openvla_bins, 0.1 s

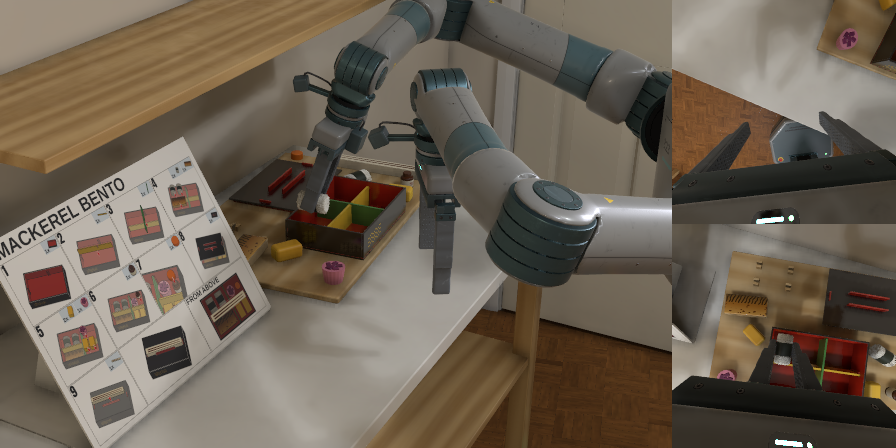R -39 -42 1869, -30 80 52, 38 -40 83, 29. L 144 56 1599, 0 90 44, -7 -44 90, 128. Base. Camera 880, 0 -90 -44

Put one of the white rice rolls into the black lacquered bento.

128 128 129 128 128 128 55 128 128 128 128 128 128 255 128 128 128
